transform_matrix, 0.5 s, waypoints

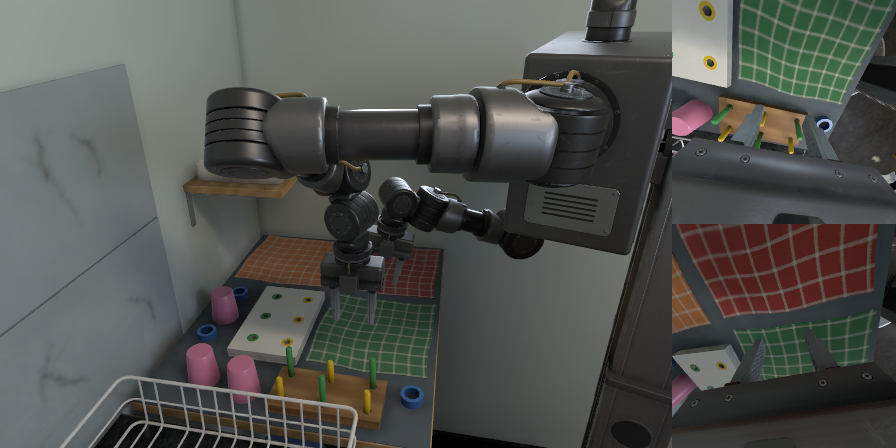R 430 -3 908, 15 5 -99, -94 -30 -16, 55. L 371 239 973, 0 0 -100, -95 -31 0, 55. Base. Camera -3 888 1531, 48 -76 -44, -86 -52 -3
right matrix: 0.306 -0.940 0.150 0.430 -0.952 -0.301 0.054 -0.003 -0.006 -0.159 -0.987 0.908; gripper: 0.055
left matrix: 0.312 -0.950 0.001 0.371 -0.950 -0.312 0.003 0.239 -0.003 -0.002 -1.000 0.973; gripper: 0.055
base: 0.000 0.000 0.000

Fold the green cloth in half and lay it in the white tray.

right matrix: 0.305 -0.945 0.121 0.428 -0.952 -0.302 0.043 -0.003 -0.004 -0.128 -0.992 0.897; gripper: 0.052
left matrix: 0.307 -0.952 -0.001 0.365 -0.952 -0.307 0.003 0.232 -0.003 -0.001 -1.000 0.949; gripper: 0.052
